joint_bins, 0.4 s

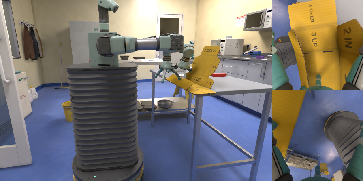R joints 92 9 -96 95 -119 101 54, 451 28 830, -2 0 -100, -100 -1 2, 142, tips 0 -106 129, 95 55 129, -96 55 129. L joints 97 6 -116 51 -117 111 30, 615 151 835, -6 34 -94, 91 40 8, 142, tips 0 109 127, 96 -55 128, -96 -51 130. Torso joints 261. Base. Camera 82 -1144 1071, 12 96 -25, 99 -12 -1

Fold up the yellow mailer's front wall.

133 143 130 166 119 129 150 255 128 126 126 128 128 128 128 128 128 130 141 136 159 121 122 171 255 128 128 127 128 128 128 128 125 127 128 128 128 128
